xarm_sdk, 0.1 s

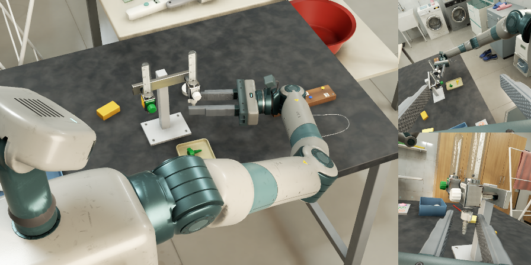R 580 -488 140, 40 92 1, 92 -40 0, 41. L 467 60 584, -21 -83 -52, -95 31 -11, 128. Camera -565 27 1329, 63 -29 -72, -43 -90 -1
right.set_servo_cartesian([579.8, -488.3, 139.7, 12.9, -89.4, -126.4])
right.set_gripper_position(275)
left.set_servo_cartesian([467.3, 59.8, 584.1, -168.3, -58.2, -117.9])
left.set_gripper_position(850)

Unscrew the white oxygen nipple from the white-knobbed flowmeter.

right.set_servo_cartesian([583.2, -474.5, 141.1, -46.9, -89.8, -54.1])
left.set_servo_cartesian([467.2, 60.0, 584.1, -168.1, -58.3, -118.0])
